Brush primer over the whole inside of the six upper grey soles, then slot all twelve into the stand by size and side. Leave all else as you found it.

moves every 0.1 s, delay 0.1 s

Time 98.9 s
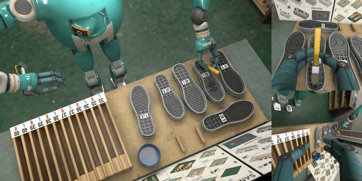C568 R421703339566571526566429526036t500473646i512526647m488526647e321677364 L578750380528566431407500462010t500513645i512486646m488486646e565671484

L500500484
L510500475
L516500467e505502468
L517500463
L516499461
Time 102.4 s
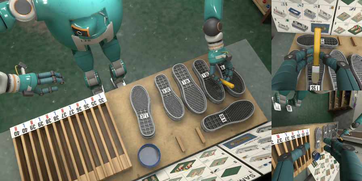C568 R421703339566571526566429526036t500473646i512526647m488526647e321677364 L586740363530566431408501461010t500513645i512486646m488486646e567670473

L482515545
L485516536
L491518521
L498519508
L505513502
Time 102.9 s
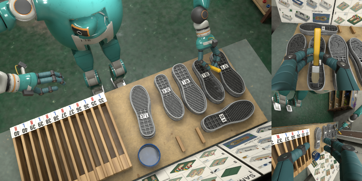C568 R421703340566571526566429526036t500473646i512526647m488526647e321677364 L579747381530565430408501461010t500513645i512486646m488486646e564671485

L510504500
L511501496
L511500488
L512500475
L514500465
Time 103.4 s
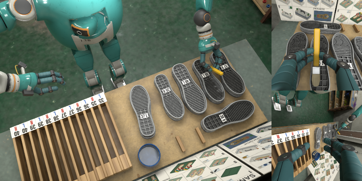C568 R421703340566571526566429526036t500473646i512526647m488526647e321677364 L583751378529566431408500461010t500513645i512486646m488486646e566672479

L515500462e505500463
L517499463e504499462
L520499464e503500463
L521502465e501503463
L520502464499500500500e498500460
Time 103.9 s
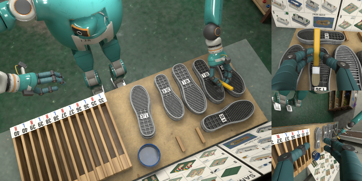C568 R421703340566571526566429526036t500473646i512526647m488526647e321677364 L593751358529566431408500461010t500513645i512486646m488486646e568672458

L517499464e496500462
L511498468e494499464
L505503474e494501469
L501498475e494501475
L499501478e495504479
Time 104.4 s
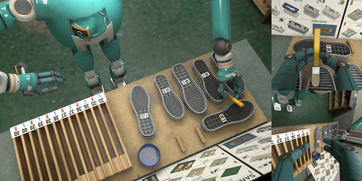C568 R421703340566571526566429526036t500473646i512526647m488526647e321677364 L599751341529566431408500462010t500513645i512486646m488486646e565671440

L496499482e497505486
L493501487e499506493
L490500493e502507500
L487501500
L486500506
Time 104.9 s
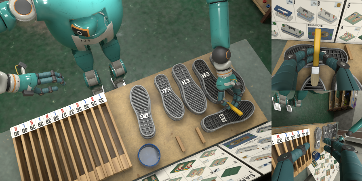C568 R421703339566571526566429526036t500473646i512526647m488526647e321677364 L595751334529566430408500462010t500513645i512486646m488486646e564674437

L487499509
L491491508
L495483505
L498477501
L496479498
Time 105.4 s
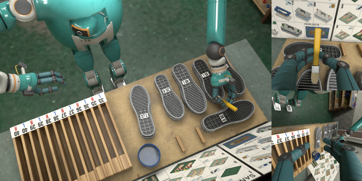C568 R421703340566571526566429526036t500473646i512526647m488526647e321677364 L590747337529565430408500462010t500513645i512486646m488486646e566672442

L483482487499500500500
L468486475498500499500e494496482
L456490465498500499500e490497471
L449494460497500499500
L447496459497500498500
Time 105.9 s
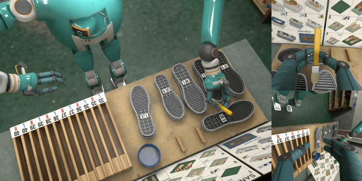C568 R421703340566571526566429526036t500473646i512526647m488526647e321677364 L575738325530563429408500462010t500513645i512486646m488486646e561669432

L448498459497500498500e481507458
L448496458497500499500e476505457
L447497458497500499500e473506458
L447498459497500499500e469508458
L447497459496500499500e465509459
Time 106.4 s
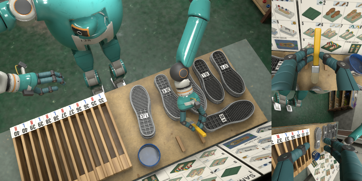C568 R421703340566571526566429526036t500473646i512526647m488526647e321677364 L547737303531559425408500462010t500513645i512486646m488486646e548673409

L447495459496500499500e461509461
L447498460497500498500e457512462
L449497461497500498500e454513466
L453496463497501499500e454513472
L465497473
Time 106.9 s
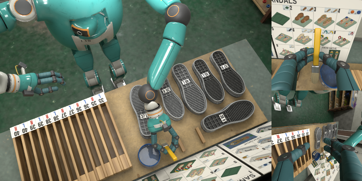C568 R421703339566571526566429526036t500473646i512526647m488526647e321677364 L519734280533553422408500462010t500513645i512486646m488486646e524679390

L478501484499500500500
L491500492t500478489i500520491
L498499498499500500500
hold
hold
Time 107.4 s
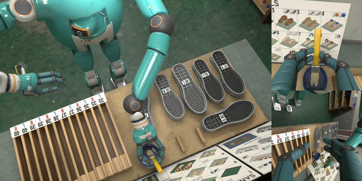C568 R421703340566571526566429526036t500473646i512526647m488526647e321677364 L511734274533552421408500462010t500513645i512486646m488486646e518681387

L500506500
L500513500
L500524500499500500500
L501532500498500500500
L500536501498499500500
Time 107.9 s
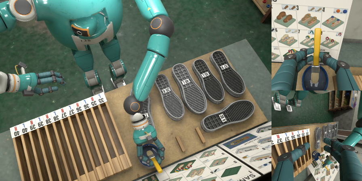C568 R421703340566571526566429526036t500473646i512526647m488526647e321677364 L511741274533551420408499462010t500513645i512486646m488486646e517688386

L499532501
L500518501499500499500
L500502500
L501482500
L500470501
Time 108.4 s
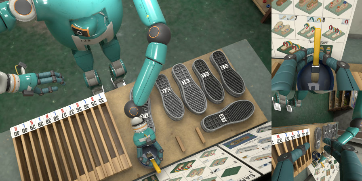C568 R421703339566571526566429526036t500473646i512526647m488526647e321677364 L511751274533549420408499461010t500513645i512486646m488486646e516693385

L501464502
L504466505
L513474517501500501500e522472512
L523485532502500501500
L533496545503500501500
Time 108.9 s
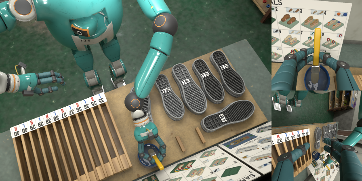C568 R421703339566571526566429526036t500473646i512526647m488526647e321677364 L514734280533550420408499461010t500513645i512486646m488486646e527678391

L539503553504500502500
L542506556504500502500
L542506557504500501500e543487545
L542507557504500501500e538488548
L542506557504500502500e535491552
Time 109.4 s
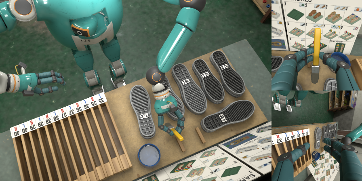C568 R421703340566571526566429526036t500473646i512526647m488526647e321677364 L533736306532555423408499461010t500513645i512486646m488486646e548671409

L542507557504499502500e531494554
L541507556504500501500e526495556
L540506554504500501500e521496557
L537505551504500502500e516498556
L527505538e509499541
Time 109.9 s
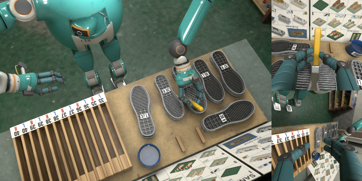C568 R421703340566571526566429526036t500473646i512526647m488526647e321677364 L557739339530562427408499461010t500513645i512486646m488486646e565668445

L518502524502500501500
L508501511
L502502503
hold
hold
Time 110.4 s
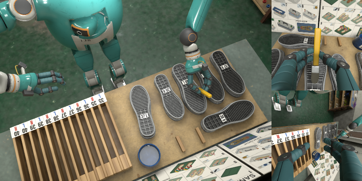C568 R421703340566571526566429526036t500473646i512526647m488526647e321677364 L564741348529564429408499461010t500513645i512486646m488486646e566668452

hold
hold
L499502499
L498506499501501500500
L498513502
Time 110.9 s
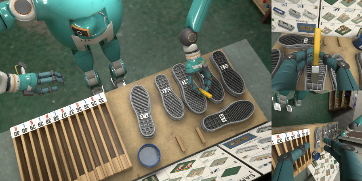C568 R421703340566571526566429526036t500473646i512526647m488526647e321677364 L563741348529564429408499461010t500513645i512486646m488486646e566668451

L499518504
L500520503
L501519498
L507512484
L515505471
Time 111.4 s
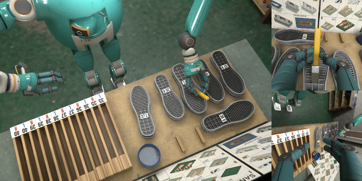C568 R421703340566571526566429526036t500473646i512526647m488526647e321677364 L563750348529564429408499462010t500513645i512486646m488486646e567673447

L521502465e494501473
L523501465e492500471
L520499463e490500469
L514498465e489501470
L506493482e494497487
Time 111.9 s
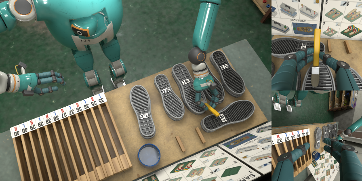C568 R421703340566571526566429526036t500473646i512526647m488526647e321677364 L573751331528565429408499462010t500513645i512486646m488486646e563673434

L497485504e501492507
L485486535e510489535
L473488560e514491554
L466493577e513495565
L463497581e508500568
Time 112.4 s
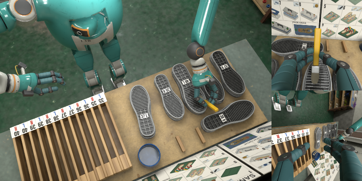C568 R421703340566571526566429527036t500473646i512526647m488526647e321677364 L567745344529564429408499462010t500513645i512486646m488486646e566668451

L465503574e504504560
L471505559
L483511536
L493513515
L497513505e503512501
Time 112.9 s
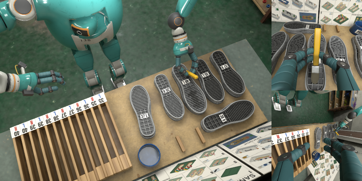C568 R421703340566571526566429526036t500473646i512526647m488526647e321677364 L552748374529564429408499462010t500513645i512486646m488486646e567671470

L494508500e503513498
L490504496
L491501489
L497500483
L506500475
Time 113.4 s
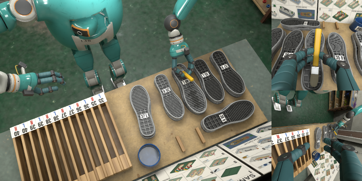C568 R421703340566571526566429527036t500473646i512526647m488526647e321677364 L549751371529565429408499462010t500513645i512486646m488486646e569675465

L513500468
L517500464
L517500463
L514500462e497500471
L511501461
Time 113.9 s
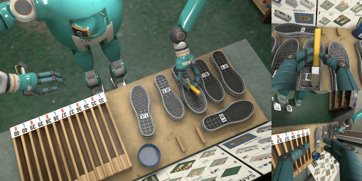C568 R421703340566571526566429526036t500473646i512526647m488526647e321677364 L557751354529565429408499462010t500513645i512486646m488486646e568676451

L508501459
L505502459
L507500459
L511500462
L515500468e491501476
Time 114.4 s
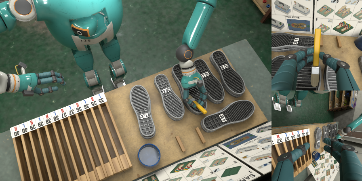C568 R421703340566571526566429526036t500473646i512526647m488526647e321677364 L561751332529565429408499462010t500513645i512486646m488486646e564679434

L516500476
L516499481
L516501485499500500500
L516500489
L516501495
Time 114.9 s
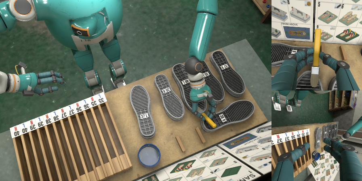C568 R421703340566571526566429526036t500473646i512526647m488526647e321677364 L570751320528564429407499462010t500513645i512486646m488486646e562679427

L514500502
L512500509i500521489
L510501515
L507500517
L504493514
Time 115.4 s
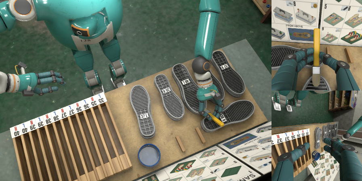C568 R421703340566571526566429526036t500473646i512526647m488526647e321677364 L576751323528564429408499462010t500513645i512486646m488487646e563679430

L501484508e501486509
L496482509
L489487516
L480487531
L471483543
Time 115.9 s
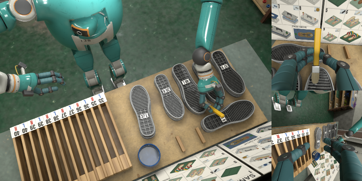C568 R421703339566571526566429526036t500473646i512526647m488526647e321677364 L574745330529564429408499462010t500513645i512487646m488486646e565674438

L473484540
L480489528t500478489i500519490
L490495514501500500500
L497499504
hold
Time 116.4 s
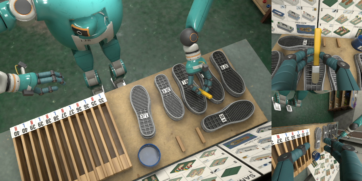C568 R421703340566571526566429526036t500473646i512526647m488526647e321677364 L563738347529564429408499462010t500513645i512486645m488486646e567671453

hold
L495502512501501500500
L490506526e501497518
L485510542
L481513552
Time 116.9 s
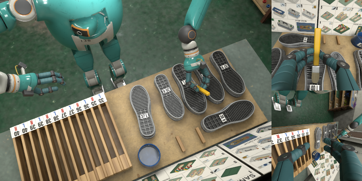C568 R421703339566571526566429526036t500473646i512526647m488526647e321677364 L560740354528565429407500463010t500513645i512486645m488486646e568670461

L481516551501500500500
L484516541
L491518523
L498518509500500500500
L506512503
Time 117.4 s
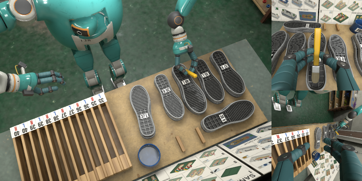C568 R421703340566571526566429526036t500473646i512526647m488526647e321677364 L552748374528565429407500463010t500513645i512486645m488486646e568672472

L512505502
L514502497
L513500489
L513499476
L514500465e503500470
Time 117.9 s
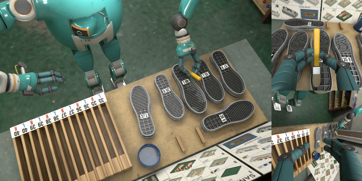C568 R421703340566571526566429526036t500473646i512526647m488526647e321677364 L558751372528565430407500462010t500513645i512486645m488487645e568674469

L515500461e501500466
L515499461e500501468
L516501464e499504469
L519501464e498502471
L521502465
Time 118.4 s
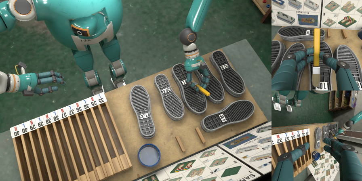C568 R421703340566571526566429526036t500473646i512526647m488526647e321677364 L566751354528565430407500463010t500513645i512486645m488487645e568674456

L521500465
L518500464i500519492m500516494
L513499462
L507500466e491501469
L502500472
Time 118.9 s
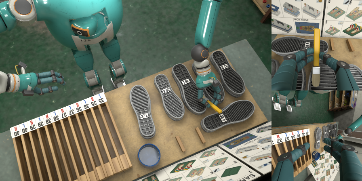C568 R421703340566571526566429526036t500473646i512526647m488526647e321677364 L576751332528565430407500463010t500513645i512486646m488486646e564675436

L499500476
L497500478
L494501482
L491500486
L488500493
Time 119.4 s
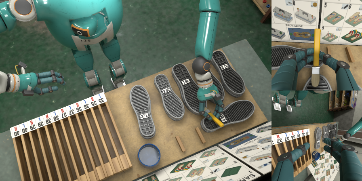C568 R421703340566571526566429526036t500473646i512526647m488526647e321677364 L575751321528565430407500463010t500513645i512486646m488486646e561676427

L485500499499500500500
L484501506
L486499509
L490492508
L494483504e499486505
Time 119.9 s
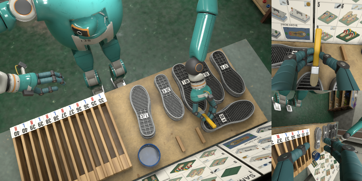C568 R421703340566571526566429526036t500473646i512526647m488526647e321677364 L568751321529565429407500463010t500513645i512486646m488486646e561677427

L497477501
L496477497
L484483486499500500500
L469485472498500499500
L457490462497499498500e479501463
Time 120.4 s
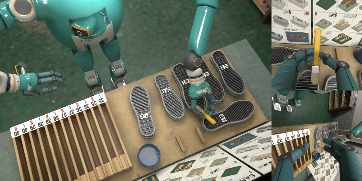C568 R421703340566571526566429526036t500473646i512526647m488526647e321677364 L561740318528564428407500463010t500513645i512486646m488486646e558671424

L451493458496499498500e473504457
L449495456495500498500e469508456
L449494456495500498500e465510457
L448496456496500498500e461511459
L448496457496500498500e457513461
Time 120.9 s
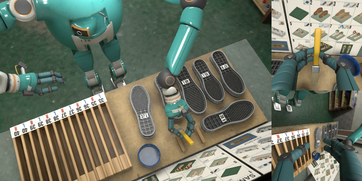C568 R421703340566571526566429526036t500473646i512526647m488526647e321677364 L535736295531557424407500462010t500513645i512486646m488486646e540675401

L450496458495500498500m500518492e454514465
L455495461495500499500
L466497471497500499500
L479499482498500499500
L491499492
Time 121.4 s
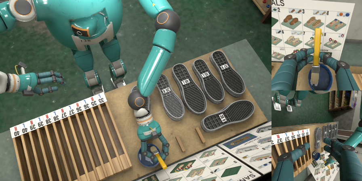C568 R421703339566571526566429526036t500473646i512526647m488526647e321677364 L513734276533552421408500462010t500513645i512486646m488486646e521681388

hold
L500500500
hold
L500501500
L500505500
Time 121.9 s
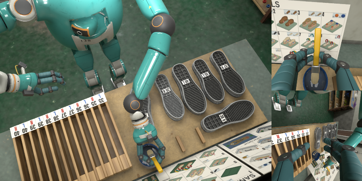C568 R421703340566571526566429526036t500473646i512526647m488526647e321677364 L511734274533551420408500462010t500513645i512486646m488486646e518682387

L500512500
L500522501499499500500
L500530501498499500500
L500534500497500500500
L499532500497500500500
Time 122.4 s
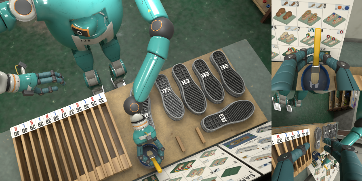C568 R421703340566571526566429526036t500473646i512526647m488526647e321677364 L511743274534550420408500461010t500513645i512486646m488486646e518688386

L500521501
hold
L500489500
L500476500
L500465500
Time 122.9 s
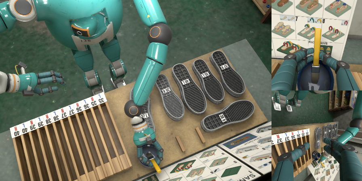C568 R421703340566571526566429526036t500473646i512526647m488526647e321677364 L511749274534548419408499461010t500513645i512486646m488486646e518691386

L501465503e506473504
L505470512501500500500
L512479524502500501500
L519491539504500501500
L525498551504500502500
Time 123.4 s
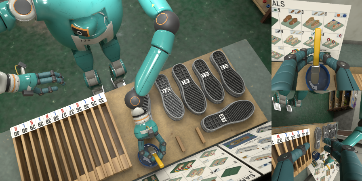C568 R421703339566571526566429526036t500473646i512526647m488526647e321677364 L514734282533549420408499461010t500513645i512486646m488486646e529677392

L528503558504500502500
L529505561505500502500e543483540
L528506561505500502500e538484542
L528506560505500502500
L527505558505500502500
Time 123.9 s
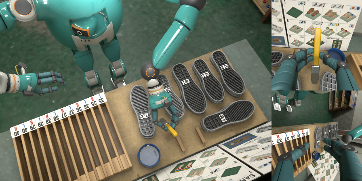C568 R421703340566571526566429526036t500473646i512526647m488526647e321677364 L527736310531556423408499461010t500513645i512486646m488486646e548670410

L525505554505500501500
L519504540504500501500
L512503525
L506502511t500477489i500518493
L502501503501500500500
